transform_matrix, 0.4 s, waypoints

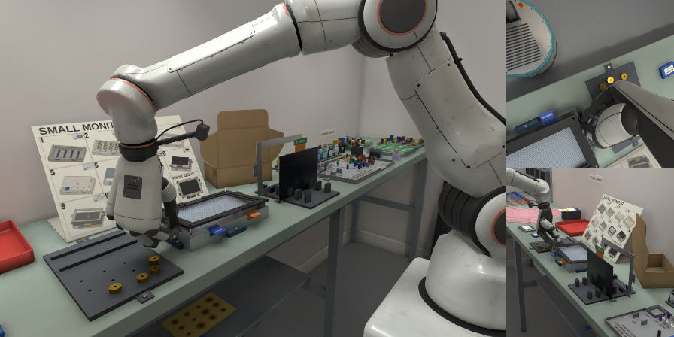R 574 291 60, 44 -61 -66, -28 61 -74, 0, tips 21 58 175, 34 77 178, 8 77 179, -14 61 79, -31 60 72. Base. Camera 30 610 339, 66 -71 -25, -73 -68 -2
matrix: -0.856 -0.278 0.437 0.574 -0.508 0.611 -0.607 0.291 -0.098 -0.741 -0.664 0.060; gripper: 0.000; thumb: 0.021 0.058 0.175; index: 0.034 0.077 0.178; middle: 0.008 0.077 0.179; ring: -0.014 0.061 0.079; little: -0.031 0.060 0.072
base: 0.000 0.000 0.000

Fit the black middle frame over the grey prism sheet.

matrix: -0.861 -0.275 0.428 0.573 -0.495 0.643 -0.584 0.292 -0.115 -0.715 -0.690 0.052; thumb: 0.026 0.086 0.163; index: 0.030 0.059 0.171; middle: 0.007 0.058 0.168; ring: -0.015 0.060 0.079; little: -0.031 0.060 0.073
